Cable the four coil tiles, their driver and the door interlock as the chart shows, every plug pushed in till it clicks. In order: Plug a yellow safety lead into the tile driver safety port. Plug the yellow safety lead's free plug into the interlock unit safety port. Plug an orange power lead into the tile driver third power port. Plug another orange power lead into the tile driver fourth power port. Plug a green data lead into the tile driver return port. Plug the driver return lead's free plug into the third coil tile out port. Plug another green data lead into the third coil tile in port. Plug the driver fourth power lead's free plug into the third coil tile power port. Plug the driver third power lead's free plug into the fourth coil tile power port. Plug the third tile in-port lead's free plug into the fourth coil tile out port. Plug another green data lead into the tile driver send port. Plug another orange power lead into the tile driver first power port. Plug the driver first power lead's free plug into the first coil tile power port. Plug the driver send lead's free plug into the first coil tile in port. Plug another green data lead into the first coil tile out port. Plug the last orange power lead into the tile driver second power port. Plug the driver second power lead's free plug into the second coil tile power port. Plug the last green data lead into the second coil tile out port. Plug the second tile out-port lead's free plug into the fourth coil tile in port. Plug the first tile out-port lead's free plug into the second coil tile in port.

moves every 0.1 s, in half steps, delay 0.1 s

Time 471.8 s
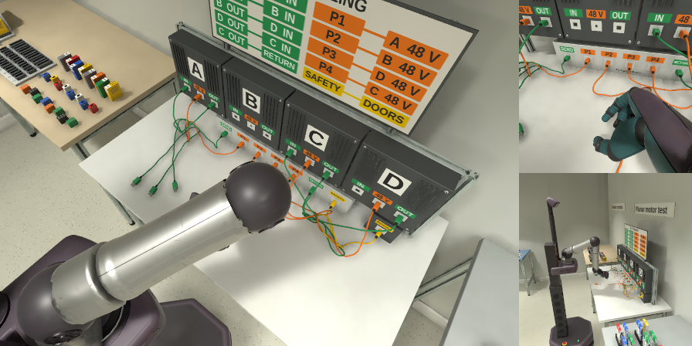C555 R472718369455582536563500578015t514526624i515568625m506544574r490540566l479540559e501595305

R490504475500458500500
R492504475500458500500
R492506475500458500500
R494506478500458500500
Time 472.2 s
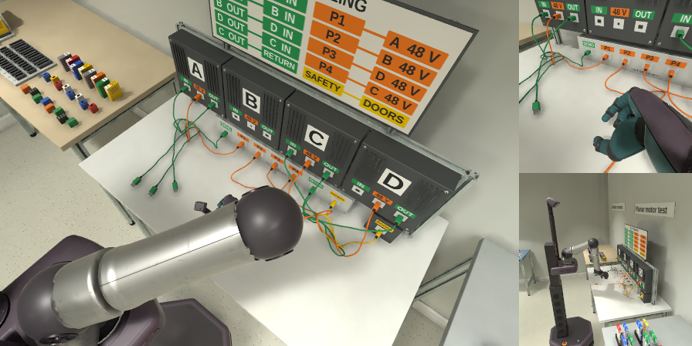C555 R470719364448582525543501590015t514526624i515568625m506544574r490540566l479540559e504597296

R492506477500458500500
R492506477500458500500
R490506476500458500500
R489504478500456500500
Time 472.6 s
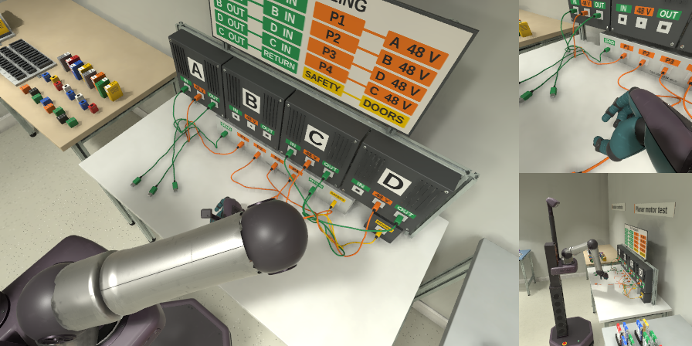C555 R469720361444582513522500597015t514526624i515568625m506544574r490540566l479540559e504598296

R487504478500456500500
R489504478500456500500
R489504478498456499500
R489504478498456499500e482498551
